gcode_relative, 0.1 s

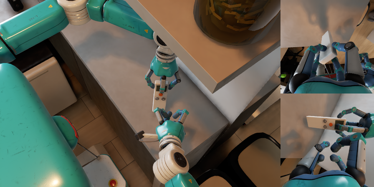R 436 -104 174, 57 66 -50, 76 -18 62, 6, tips 0 0 123, 19 0 91, 0 19 91, -19 0 91. L 479 -7 168, -19 -20 -96, 76 -65 -2, 39, tips 0 25 122, 11 0 122, 0 -27 122, -14 0 123. Camera 177 -318 983, 25 36 -90, 81 -58 -1

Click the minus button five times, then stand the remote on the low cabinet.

T1 G91 G1 X3.0 Y-20.0 Z1.6 A0.0 B0.0 C0.0 S5.6
T2 G91 G1 X-1.0 Y-10.4 Z0.4 A2.0 B-1.7 C-0.3 S24.4
T2 M100 (thumb) -1.0 -0.7 -1.6
T2 M100 (middle) -1.0 0.0 -1.0
